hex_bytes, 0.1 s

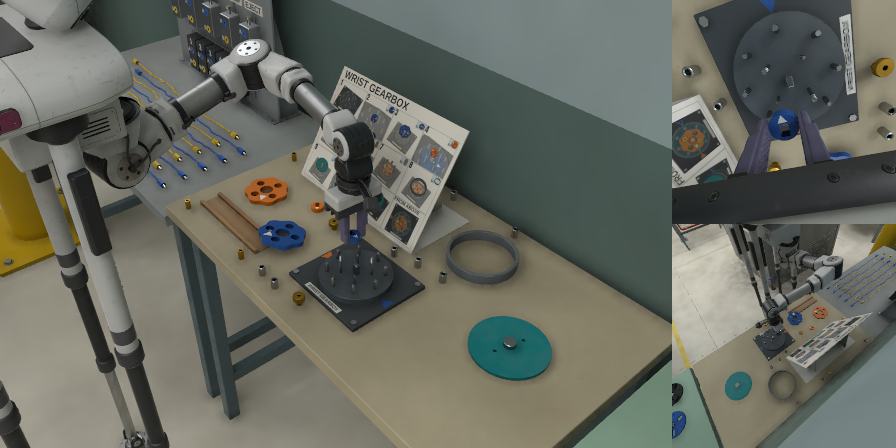R 22 892 1109, -1 100 0, -81 0 -58, 31. Base. Camera 998, -1 62 79, 100 2 0

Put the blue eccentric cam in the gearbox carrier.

86C83483380480E7DCCFA800800800
